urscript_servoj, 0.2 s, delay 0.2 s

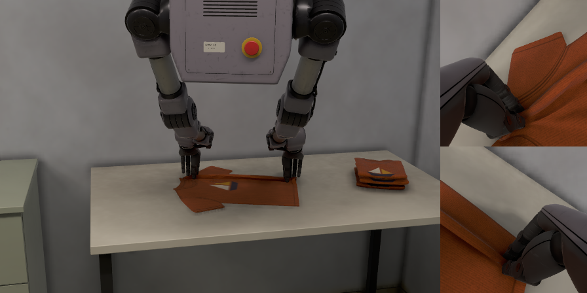R joints 30 -10 33 -20 -28 15, 616 -156 16, 0 0 -100, 100 3 0, 0, tips 15 36 125, 21 49 125, 5 51 126, -11 47 122, -28 48 109. L joints 26 -7 41 -15 -31 13, 606 193 16, 0 0 -100, -100 -2 0, 0, tips 15 -36 125, 21 -50 126, 5 -51 125, -11 -47 122, -28 -49 110. Torso joints 618. Base. Camera -1413 -126 730, 95 11 -28, 11 -99 1
servoj([0.5248, -0.1781, 0.5811, -0.3512, -0.4847, 0.2686]) # right
rq_move(255) # right
set_thumb([0.015, 0.036, 0.125]) # right
set_index([0.021, 0.049, 0.125]) # right
set_middle([0.005, 0.051, 0.126]) # right
set_ring([-0.011, 0.047, 0.122]) # right
set_little([-0.028, 0.048, 0.109]) # right
servoj([0.4596, -0.1299, 0.7146, -0.2661, -0.5446, 0.2188]) # left
rq_move(255) # left
set_thumb([0.015, -0.036, 0.125]) # left
set_index([0.021, -0.050, 0.126]) # left
set_middle([0.005, -0.051, 0.125]) # left
set_ring([-0.011, -0.047, 0.122]) # left
set_little([-0.028, -0.049, 0.110]) # left
set_torso([0.618])
set_base([0.000, 0.000, 0.0000])

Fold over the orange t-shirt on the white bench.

servoj([0.5003, -0.1794, 0.6429, -0.3308, -0.5196, 0.2403]) # right
set_thumb([0.020, 0.070, 0.109]) # right
set_index([0.019, 0.031, 0.116]) # right
set_middle([0.005, 0.040, 0.121]) # right
set_ring([-0.010, 0.048, 0.122]) # right
set_little([-0.028, 0.049, 0.109]) # right
servoj([0.4398, -0.1335, 0.7670, -0.2623, -0.5782, 0.2113]) # left
set_thumb([0.019, -0.071, 0.109]) # left
set_index([0.019, -0.031, 0.116]) # left
set_middle([0.005, -0.041, 0.121]) # left
set_ring([-0.010, -0.048, 0.122]) # left
set_little([-0.029, -0.049, 0.110]) # left
set_base([0.000, 0.000, 0.0001])
